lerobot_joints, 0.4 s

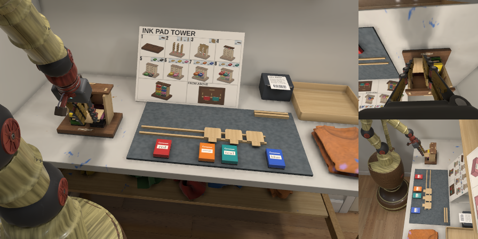R joints -29 -22 26 134 -15 18 23, 390 179 103, 41 14 -90, -33 94 0, 27. Torso joints 70. Base. Camera -203 -417 662, 74 34 -58, 43 -90 3
{"j1.pos": -29.4, "j2.pos": -22.4, "j3.pos": 25.7, "j4.pos": 134.0, "j5.pos": -14.5, "j6.pos": 17.6, "j7.pos": 22.9, "grip.pos": 20, "t1.pos": 70.2, "forward.pos": 0.0, "left.pos": 0.0, "turn_left.pos": 0.0}

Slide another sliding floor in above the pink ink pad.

{"j1.pos": -28.3, "j2.pos": -17.9, "j3.pos": 25.8, "j4.pos": 129.6, "j5.pos": -13.4, "j6.pos": 17.1, "j7.pos": 20.9, "grip.pos": 13, "t1.pos": 70.2, "forward.pos": 0.0, "left.pos": 0.0, "turn_left.pos": 0.0}
